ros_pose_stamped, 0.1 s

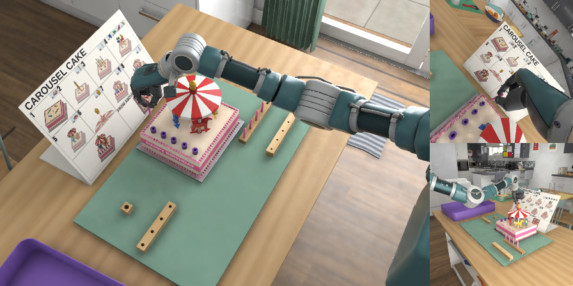R 774 -115 209, 5 2 -100, 94 34 6, 0, tips 15 39 124, 16 56 125, 6 44 66, -10 41 59, -22 41 53. Base. Camera 225 450 1143, 29 -48 -82, -86 -52 0
pose: {position: {x: 0.7740, y: -0.1146, z: 0.2090}, orientation: {x: 0.573, y: 0.819, z: 0.023, w: 0.016}}
gripper: {position: 0.0000}
thumb: {thumb_x: 0.0152, thumb_y: 0.0386, thumb_z: 0.1242}
index: {index_x: 0.0161, index_y: 0.0557, index_z: 0.1254}
middle: {middle_x: 0.0065, middle_y: 0.0438, middle_z: 0.0662}
ring: {ring_x: -0.0096, ring_y: 0.0410, ring_z: 0.0592}
little: {little_x: -0.0218, little_y: 0.0408, little_z: 0.0533}
base: {forward: 0.0000, left: 0.0000, turn_left: 0.000}

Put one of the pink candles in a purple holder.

pose: {position: {x: 0.7733, y: -0.1147, z: 0.1710}, orientation: {x: 0.573, y: 0.819, z: 0.025, w: 0.017}}
gripper: {position: 0.0005}
thumb: {thumb_x: 0.0157, thumb_y: 0.0444, thumb_z: 0.1224}
index: {index_x: 0.0162, index_y: 0.0507, index_z: 0.1241}
middle: {middle_x: 0.0064, middle_y: 0.0437, middle_z: 0.0660}
ring: {ring_x: -0.0097, ring_y: 0.0406, ring_z: 0.0598}
little: {little_x: -0.0216, little_y: 0.0408, little_z: 0.0531}
base: {forward: -0.0001, left: 0.0001, turn_left: 0.000}
